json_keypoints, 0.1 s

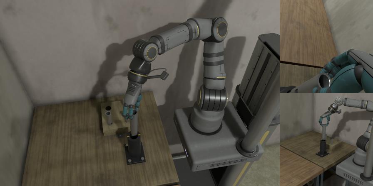R 390 85 1088, 0 0 -100, 64 77 0, 22, tips 13 21 104, 19 56 105, 4 55 105. Camera 448 609 1724, -11 -69 -71, -99 17 -1
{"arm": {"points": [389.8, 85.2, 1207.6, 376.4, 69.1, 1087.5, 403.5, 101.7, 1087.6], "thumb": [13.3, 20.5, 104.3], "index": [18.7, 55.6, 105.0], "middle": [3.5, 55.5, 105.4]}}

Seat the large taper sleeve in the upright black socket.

{"arm": {"points": [390.1, 84.6, 1208.7, 381.7, 74.5, 1088.7, 399.2, 95.5, 1088.8], "thumb": [15.4, 40.6, 98.3], "index": [17.5, 43.3, 101.2], "middle": [3.9, 48.3, 102.5]}}
